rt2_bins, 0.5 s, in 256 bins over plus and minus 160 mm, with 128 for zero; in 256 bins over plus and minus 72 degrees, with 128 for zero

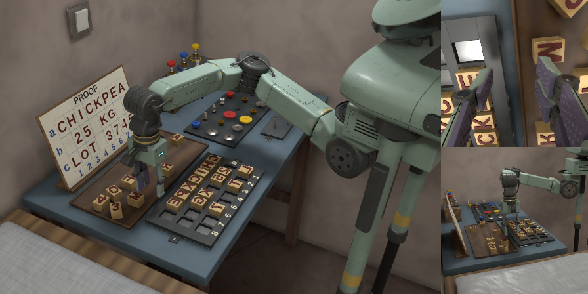R 597 350 74, -1 0 -100, 99 16 -1, 46. Base. Camera -145 913 852, 54 -61 -58, -74 -68 2

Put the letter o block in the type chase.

0 195 163 123 128 128 112 156 128 128 128
